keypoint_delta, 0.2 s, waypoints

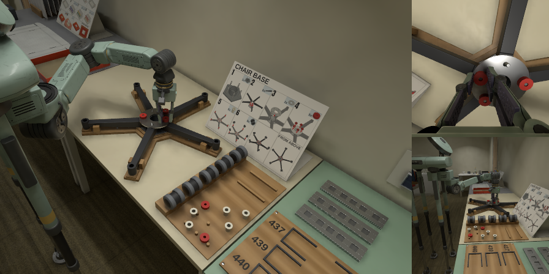R -120 747 967, 0 100 0, -100 0 5, 26. Base. Camera 828, 4 66 75, 100 -6 0

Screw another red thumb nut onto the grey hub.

R499500501474500473524500529 B500500500
